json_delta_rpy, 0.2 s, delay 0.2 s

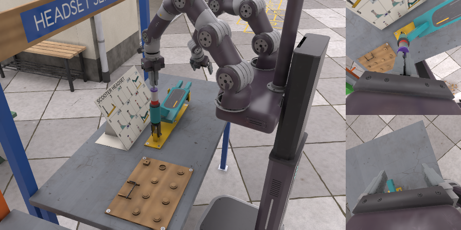R 451 -376 211, 2 -54 -84, -100 -2 0, 94. L 476 95 336, 0 0 -100, -48 -88 0, 8. Base. Camera -263 1145 1008, 43 -71 -55, -86 -51 -1

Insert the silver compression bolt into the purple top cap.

{"left": {"position": {"x": 0.1, "y": -0.3, "z": -7.7}, "grip": 0.00}}
